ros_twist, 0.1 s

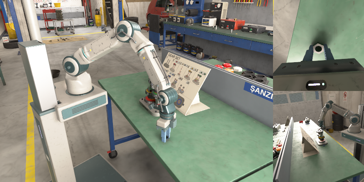R 221 -542 14, 0 -1 -100, 97 23 0, 31. Base. Camera -401 -1052 644, 59 68 -43, 75 -66 -2

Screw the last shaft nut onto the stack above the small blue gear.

twist: {linear: {x: 0.000, y: -0.001, z: 0.070}, angular: {x: 0.00, y: -0.01, z: 0.18}}
gripper: {position: 0.020}
cmd_vel: {linear: {x: 0.000, y: 0.000}, angular: {z: 0.00}}
